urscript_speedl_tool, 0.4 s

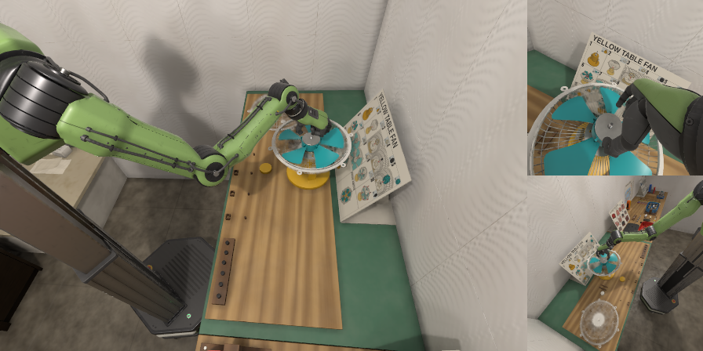R 124 654 681, -2 98 21, 100 3 -5, 44, tips 15 7 120, 15 87 121, 6 43 74, -10 40 66. Base. Camera 887, -5 79 61, 100 7 0

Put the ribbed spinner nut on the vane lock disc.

speedl(in_tool([0.001, 0.000, -0.004, 0.00, 0.00, 0.00]), a=5)
rq_move(133)
set_thumb([0.001, -0.007, 0.003])
set_index([0.001, 0.009, 0.005])
set_middle([-0.001, 0.001, 0.016])
set_ring([0.000, -0.001, 0.008])
set_base([0.000, 0.000, 0.000])
